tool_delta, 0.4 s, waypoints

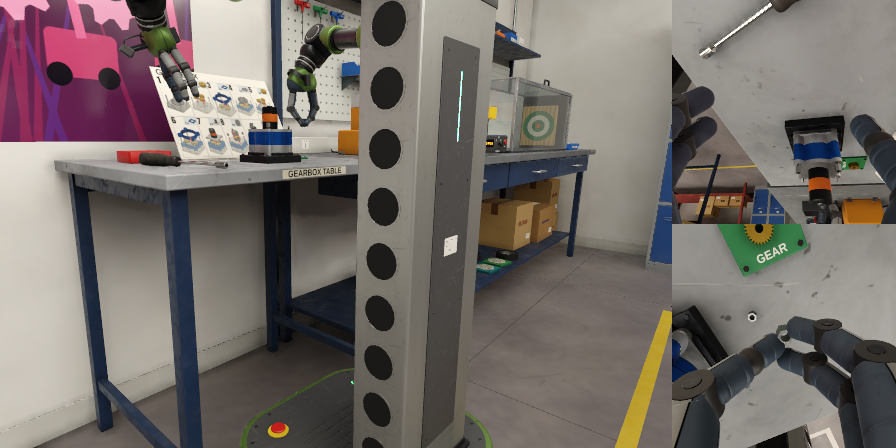R -96 -49 1314, 5 99 12, 86 -10 49, 0, tips 0 -8 144, 12 11 147, -12 2 144. L -345 -94 988, 32 93 20, -53 0 85, 96, tips 0 57 146, 12 -56 146, -12 -56 146. Base. Camera 918, 0 20 98, 100 -1 0

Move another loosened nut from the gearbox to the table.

R496504579499501494500t500508496i500489495m500498499 L500500500500500500501t500500500i500500500m500500500 B500500500
